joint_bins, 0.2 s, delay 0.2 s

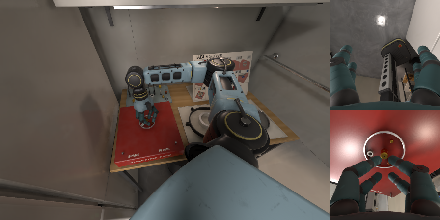R joints 89 68 -91 116 98 -95 147, 381 -267 957, -19 3 -98, -14 -99 0, 11, tips 19 -13 130, 19 13 131, -19 14 131, -19 -14 131. L joints 77 142 -46 133 -61 109 -34, 156 459 1133, -5 7 -100, 83 -55 -8, 112, tips 19 66 131, 19 -66 131, -19 -66 131, -19 66 131. Torso joints 696. Base. Head -50 47. Camera 102 -61 1396, 44 -52 -74, -76 -64 0

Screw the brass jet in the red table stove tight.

132 127 124 135 114 126 49 25 128 128 128 128 128 128 128 128 128 128 128 128 128 128 129 128 128 128 128 255 128 128 128 128 128 128 128 128 128 128 128 128 127 128 128 128 128 128
